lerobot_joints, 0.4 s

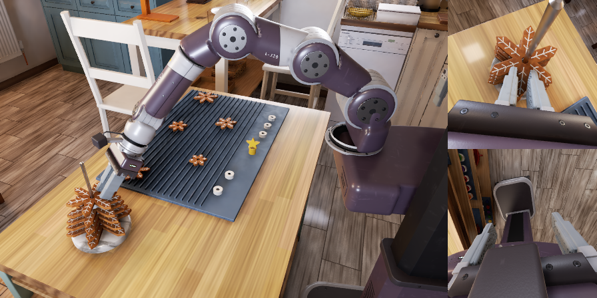R joints -21 -14 16 135 0 43 21, 256 -111 274, 0 0 -100, 0 -100 0, 94. L joints 94 55 7 81 -78 21 -73, -63 774 125, -39 48 -79, 77 64 1, 19. Torso joints 737. Base. Camera -619 405 693, 80 11 -59, 14 -99 1
{"right_j1.pos": -21.3, "right_j2.pos": -14.3, "right_j3.pos": 16.0, "right_j4.pos": 135.3, "right_j5.pos": 0.1, "right_j6.pos": 43.0, "right_j7.pos": 21.2, "right_grip.pos": 100, "left_j1.pos": 94.3, "left_j2.pos": 54.6, "left_j3.pos": 7.5, "left_j4.pos": 80.5, "left_j5.pos": -78.3, "left_j6.pos": 21.1, "left_j7.pos": -72.9, "left_grip.pos": 21, "t1.pos": 737.2, "forward.pos": 0.0, "left.pos": 0.0, "turn_left.pos": 0.0}

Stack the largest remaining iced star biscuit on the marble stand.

{"right_j1.pos": -21.3, "right_j2.pos": -14.2, "right_j3.pos": 16.0, "right_j4.pos": 135.3, "right_j5.pos": 0.1, "right_j6.pos": 43.0, "right_j7.pos": 21.2, "right_grip.pos": 100, "left_j1.pos": 94.4, "left_j2.pos": 55.0, "left_j3.pos": 7.5, "left_j4.pos": 80.1, "left_j5.pos": -78.4, "left_j6.pos": 21.1, "left_j7.pos": -72.9, "left_grip.pos": 34, "t1.pos": 737.2, "forward.pos": 0.0, "left.pos": 0.0, "turn_left.pos": 0.0}
